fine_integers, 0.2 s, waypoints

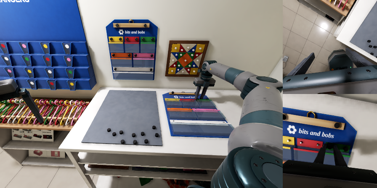R 461 -832 828, 0 0 -100, -60 -80 0, 29. L 608 155 1018, 0 0 -100, 0 -100 0, 128. Base. Head -35 33. Camera 128 -54 1339, 69 -48 -55, -57 -82 0
46149,-83207,82814,-29779,9974,26,2930,60791,15547,101835,-31398,-21,30,12800,0,0,0,-6112,5748

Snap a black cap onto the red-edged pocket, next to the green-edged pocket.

46478,-80996,84814,-29817,9941,12,2931,60813,15585,101722,-31410,-21,14,12800,50,5,0,-6091,5763
